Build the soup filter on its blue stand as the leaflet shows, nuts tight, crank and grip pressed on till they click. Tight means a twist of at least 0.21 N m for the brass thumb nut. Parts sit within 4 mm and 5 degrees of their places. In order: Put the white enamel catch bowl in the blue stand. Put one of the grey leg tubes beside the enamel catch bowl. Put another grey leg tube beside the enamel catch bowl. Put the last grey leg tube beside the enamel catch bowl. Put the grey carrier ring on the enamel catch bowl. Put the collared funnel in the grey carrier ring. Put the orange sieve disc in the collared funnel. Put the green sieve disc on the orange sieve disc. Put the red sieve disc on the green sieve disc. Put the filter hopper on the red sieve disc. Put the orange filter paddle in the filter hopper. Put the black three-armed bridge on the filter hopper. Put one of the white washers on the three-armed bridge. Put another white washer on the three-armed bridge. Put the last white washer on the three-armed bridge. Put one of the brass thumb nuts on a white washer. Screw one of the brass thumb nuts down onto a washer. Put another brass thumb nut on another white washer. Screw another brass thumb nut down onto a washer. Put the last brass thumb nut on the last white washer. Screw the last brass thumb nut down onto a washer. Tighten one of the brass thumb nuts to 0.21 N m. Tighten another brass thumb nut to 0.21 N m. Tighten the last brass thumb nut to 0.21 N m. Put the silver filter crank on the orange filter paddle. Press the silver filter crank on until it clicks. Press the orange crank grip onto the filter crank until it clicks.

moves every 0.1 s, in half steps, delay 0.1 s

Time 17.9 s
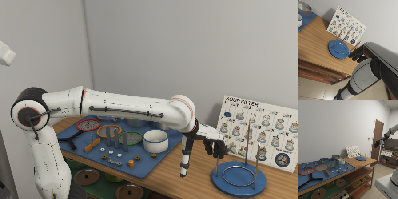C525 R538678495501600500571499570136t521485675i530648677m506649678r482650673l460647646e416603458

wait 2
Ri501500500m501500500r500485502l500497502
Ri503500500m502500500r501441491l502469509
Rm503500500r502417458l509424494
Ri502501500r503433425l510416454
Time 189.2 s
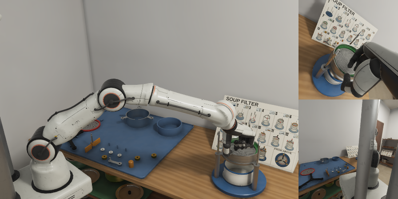C525 R585712555501600503575498566009t525545655i525589657m509562605r486557593l470555584e462626530

R497472501
R498468499
R498470499
R498480499
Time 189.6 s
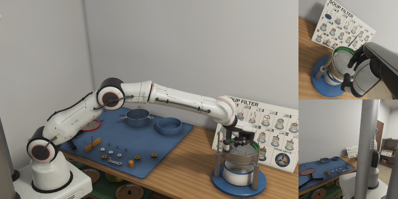C525 R585708555501600503575498566009t525545655i525589657m509562605r486557594l470555584e461625531

hold
hold
R496476500t500496500i499504500
R496450500t500495500i499505500
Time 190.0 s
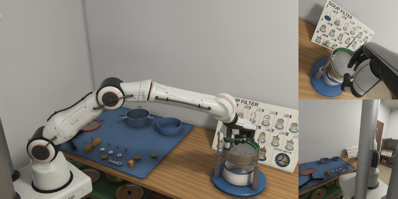C525 R585705555501600503575498566009t525545655i525589657m509562605r486557594l470555584e460625531

R496422500
R488412508
R456430533
R422460562
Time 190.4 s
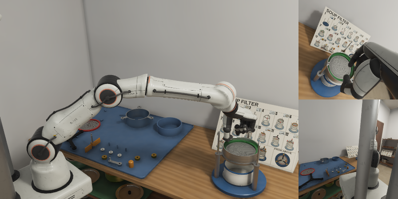C525 R583689557502600503575497566016t525540655i524594657m509562606r486557594l470555584e455619532

R402494578499498502500
R397516580
R396530582499498502500
R397528580
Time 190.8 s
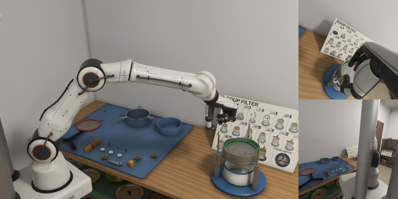C525 R563689574501600503575497567016t525540655i524594657m509562606r486557594l470555584e437604537

R397526580499498502500
R397526580
R399528579499498502500
R399528579
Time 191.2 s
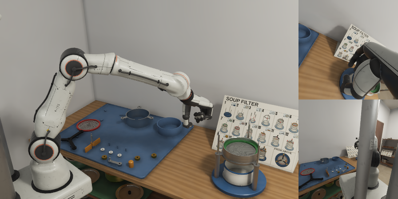C525 R541696591501600502574498567016t525540655i524594657m509562606r486557594l470555584e423596541

R397528580
R396526582499498502500
R399526579
R399528579501496503500
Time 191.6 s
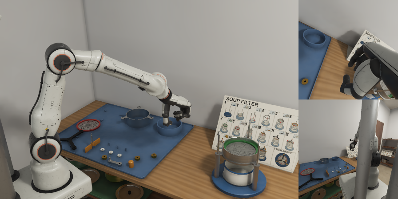C525 R522701607501600501574498568016t525540655i524594657m509562606r486557594l470555584e414594543

R399528579
R399528579
R399528579
R403526576500498500500
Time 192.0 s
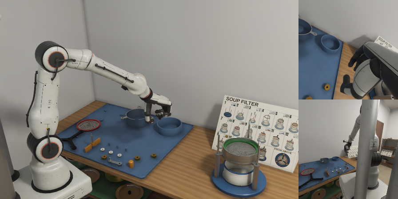C525 R497709627500600501573499569016t525540655i524594657m509562606r486557594l470555584e405592545

R406524573
R411524571
R414524570
R414524570
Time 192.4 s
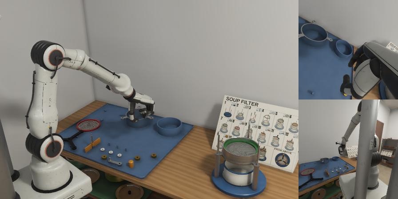C525 R477714643501600500572499569016t525540655i524594657m509562606r486557594l470555584e403592550

R409526572
R405526575502498501500
R402526578
R399528579501498503500
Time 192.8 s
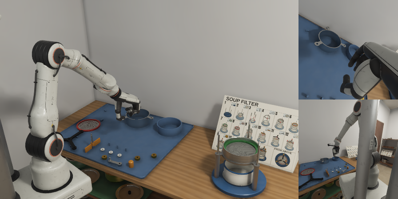C525 R460719658501600500572499570016t525540655i524594657m509562606r486557594l470555584e401594556

R402530578501498503500
R402534578
R405536577502498501500
R403540576
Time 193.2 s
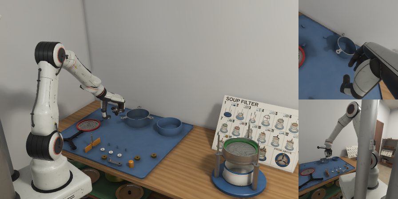C525 R438727675500600500571500570016t525540655i524594657m509562606r486557594l470555584e398598569

R405542575
R411544571
R418544565
R426540558
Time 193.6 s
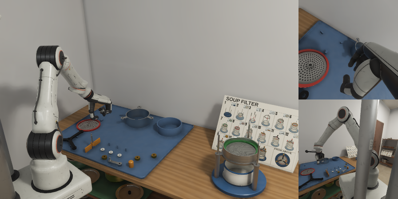C525 R415738694500600499571500571016t525540655i524594657m509562606r486557594l470555584e391609588

R435534551
R450528542
R461522531
R471516522502498501500
